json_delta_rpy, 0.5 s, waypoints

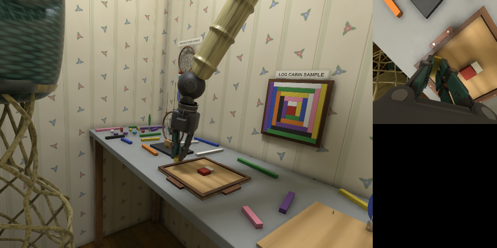R 456 -259 65, 3 13 -99, 26 -96 -12, 15. Camera -91 -620 289, 83 52 -18, 54 -84 8

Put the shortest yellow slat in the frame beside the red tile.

{"arm": {"position": {"x": 15.9, "y": -108.0, "z": -4.6}, "rotation": {"roll": 6.7, "pitch": 4.6, "yaw": -29.1}, "grip": 0.00}}
